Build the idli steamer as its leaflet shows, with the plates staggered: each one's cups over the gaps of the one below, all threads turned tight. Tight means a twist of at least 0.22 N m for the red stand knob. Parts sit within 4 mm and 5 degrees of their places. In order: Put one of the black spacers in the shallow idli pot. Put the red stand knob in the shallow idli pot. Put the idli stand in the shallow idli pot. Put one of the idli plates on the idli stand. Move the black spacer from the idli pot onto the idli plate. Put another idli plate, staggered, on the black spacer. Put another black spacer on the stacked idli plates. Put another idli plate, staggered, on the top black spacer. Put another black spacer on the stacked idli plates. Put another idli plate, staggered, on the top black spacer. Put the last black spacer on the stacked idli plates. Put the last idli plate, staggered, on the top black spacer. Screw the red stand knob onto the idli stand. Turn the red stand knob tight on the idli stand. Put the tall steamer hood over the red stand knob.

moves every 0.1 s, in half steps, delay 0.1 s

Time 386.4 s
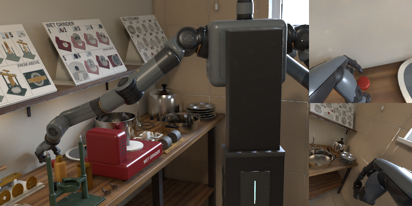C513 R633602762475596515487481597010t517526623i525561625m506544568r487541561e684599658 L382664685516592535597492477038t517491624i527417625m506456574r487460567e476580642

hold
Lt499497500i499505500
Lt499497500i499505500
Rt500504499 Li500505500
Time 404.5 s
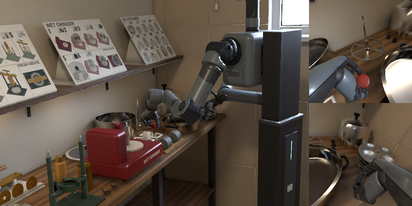C513 R570665837464592484474506596009t517526624i525560625m506544568r487541560e675625782 L496662795534592521581482445015t516478623i525437625m506455563r487458557e538615689

R500522498r500500501 L500518498
R502514500 L500514498
R502506500
Rt500505499
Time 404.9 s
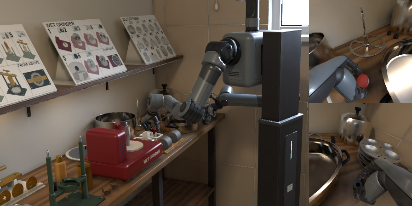C513 R570670837464592484474506596010t517526624i525560625m506544568r487541561e676624782 L496667795534592521581483445015t515477623i525436625m506455563r486457557e539616689

Rt500506499i500494498r500500499
Rt500507499i500493498m500500499
Rt500506499i500495498r500501499 Lt502493499i500507498
Rt500502500i500498500r500501500 Lt501498500i500502500
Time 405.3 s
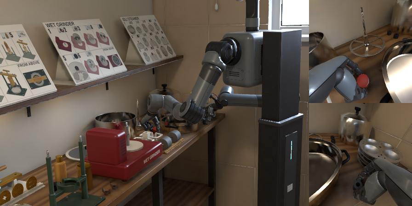C513 R570670837464592484474506596009t517526624i525560625m506544568r487541560e676624782 L496667795534592521581483445015t515477623i525436625m506455563r486457557e539616689

Rt500499500i500501500m500500501r500500501 Lt500501500i500499500
Rt500498500i500502500m500500501 Lt500501500i500499500
Rt500497500i500502500 Lt500502500i500498500
Rt500496500i500502500 Lt500502500i500498500
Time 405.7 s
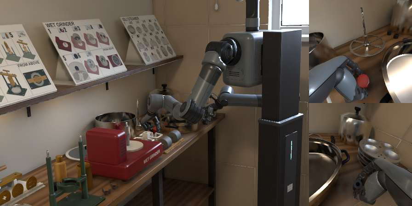C513 R570670837464592484474506596011t517526624i525562625m506544568r487541561e676624782 L496667795534592521581483445017t515479623i525435625m506455563r486457557e539616689

Rt500493500i501507500m500500501r500500501 Lt500506500i501492500m500501502r500501502
Rt499486500i501514500m500500504r500499503 Lt501510500i501487500m500501506r500501505
R500502500t499483499i502518499m500500505r500499504 Lt501512500i501485500m500501508r500501505
Rt499484499i501517499m500500505r500499504 Lt501508500m500501507r500501505
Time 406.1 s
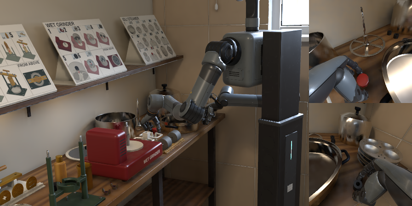C513 R570670837464592484474506596020t517520624i525568625m506544569r487541562e676624782 L496667795534592521581483445025t515484623i526428625m506456565r487458559e539616689

Rt500497500i501513499r500500503 Lt501503500m500500506r500501505
Rt501504500m500500502 Lm500500504r500501505
Rt500508501 Li500499500
Ri500500501
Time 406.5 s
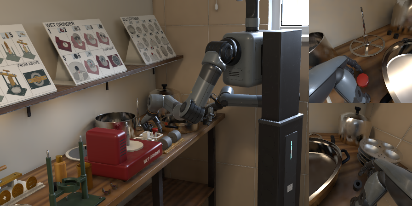C513 R570670837464592484474506596039t517509623i527584624m506544574r487540566e676624782 L496667795534592521581483445037t517491623i527418625m506456573r487460565e539616689

Rt500503500i500497500 Lm500500501
Rt500506500i499491501m500500498r500500498
Rt500508499i499489499m500500497r500500497
Ri499491500
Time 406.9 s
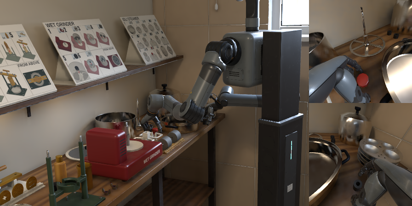C513 R570670837464592484474506596032t517514624i527581625m506544574r487540565e676624782 L496667795534592521581483445037t517491623i527417625m506456575r487460567e539616689

Rt500508499i499492499m500500497r500500497
Rt499497501i500503501m500500503r500500503
Rt499494501
R500500500t499492501 L500498502
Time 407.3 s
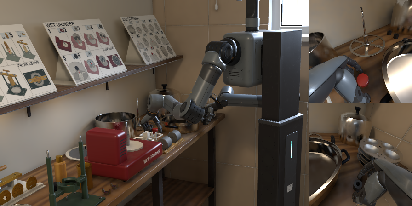C513 R570670837464592484474506596023t517519623i526575625m506544573r487540564e676624782 L496667795534592521581483445037t517491623i527417625m506456575r487460567e539616689

R500496500t499493500 L500494502
R500488500 L500484500
R500476500t500499500 L500470498
R500456500t500502500 L500450500
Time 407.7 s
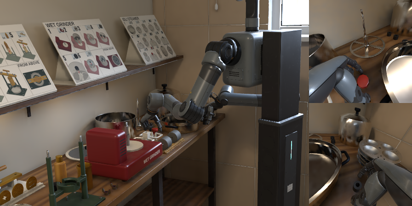C513 R570668837464592484474506596033t516512624i526578625m506544575r487540567e676624782 L496665795534592521581483445037t517491623i527417625m506456575r487460567e539616689

R500440500 L500434500
R500434500 L500428500
R498438498 L500432500
R498454498e494504511 L500450500
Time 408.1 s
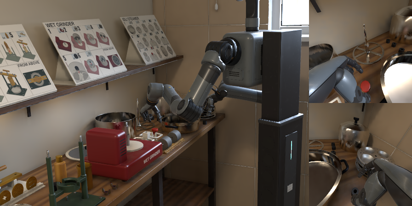C513 R570656837464592485474506596031t516514624i526578625m506544575r487540567e675625782 L496651795533592521582483445037t517491623i527417625m506456575r487460567e536614688

R500474500e496502512 L500470500e486490498
R500488502 L500486502
L500496500
L500500500
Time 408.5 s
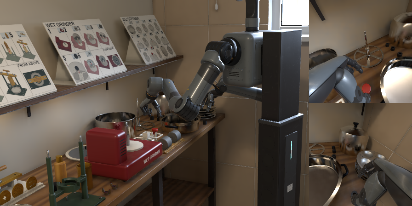C513 R570650837464592484474506596031t516514624i526578625m506544575r487540567e674625784 L496645795534592521581483445037t517491623i527417625m506456575r487460567e533612688

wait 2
Lt500502500i500496500m500500504r500500501
Lt500509501i501489501m500498520r500501513
Lt500517500i502483500m500471543r500492537
Lt500519499i502484499m500445545r497456553
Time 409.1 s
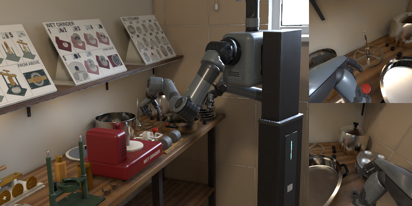C513 R570650837464592484474506596031t516514624i526578625m506544575r487540567e674625784 L496645795534592521581483444046t517496624i528410626m506457587r487461574e533612688

Lt500514498i501488498m500446529r495439542
Lm500461508r496447519
Li500497499m500482499r498474501
Lm500491499r499486497
